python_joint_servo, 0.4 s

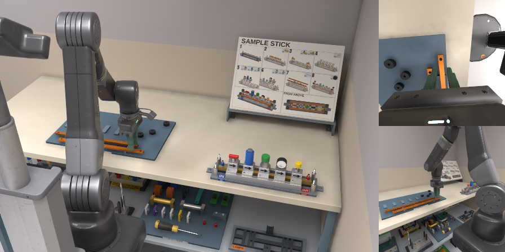R joints -13 29 106 0 45 102, 448 23 51, 0 0 -100, -100 -1 0, 25. Torso joints 466. Base. Camera -699 -518 933, 81 23 -54, 26 -96 -1
arm.servo_j([-0.225, 0.507, 1.857, 0.004, 0.777, 1.783])
arm.gripper.move(0.025)
torso.move(0.466)
base.move(0.000, 0.000, 0.000)

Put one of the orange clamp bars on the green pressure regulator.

arm.servo_j([-0.221, 0.514, 1.857, 0.004, 0.770, 1.779])
